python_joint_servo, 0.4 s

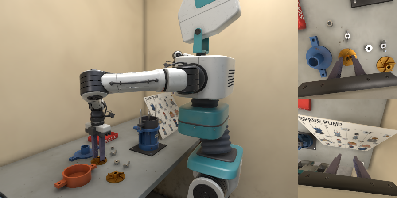R joints 145 78 -125 116 -73 103 -144, 352 -385 290, 0 0 -100, 0 -100 0, 50. L joints 88 47 -111 94 -93 67 -43, 474 261 27, 0 0 -100, -100 2 0, 36. Torso joints 395. Base. Camera -190 880 457, 51 -84 -16, -85 -52 1
right.servo_j([2.527, 1.368, -2.185, 2.022, -1.272, 1.789, -2.511])
right.gripper.move(0.050)
left.servo_j([1.531, 0.814, -1.944, 1.640, -1.630, 1.172, -0.749])
left.gripper.move(0.036)
torso.move(0.395)
base.move(0.000, 0.000, 0.000)

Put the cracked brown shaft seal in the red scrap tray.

right.servo_j([2.528, 1.370, -2.184, 2.023, -1.273, 1.790, -2.511])
left.servo_j([1.554, 0.826, -1.935, 1.659, -1.618, 1.197, -0.749])
left.gripper.move(0.042)
